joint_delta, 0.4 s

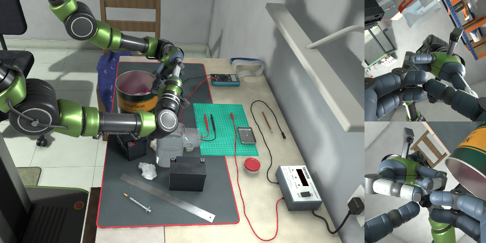R joints -22 22 51 121 -66 101, 533 192 246, -22 95 -20, -59 -29 -76, 11, tips 0 -15 129, 12 14 130, -12 13 130. L joints 25 21 48 107 -96 127, 544 187 239, -13 -99 -9, 79 -16 60, 0, tips 0 8 130, 12 -6 130, -12 -8 131. Torso joints 724. Base. Camera 555 -709 862, 5 74 -67, 100 0 7

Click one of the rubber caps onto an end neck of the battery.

R499502497501500498501t500500500i500501500m500501501 Lt500497498i500500500m500503498 B500500500
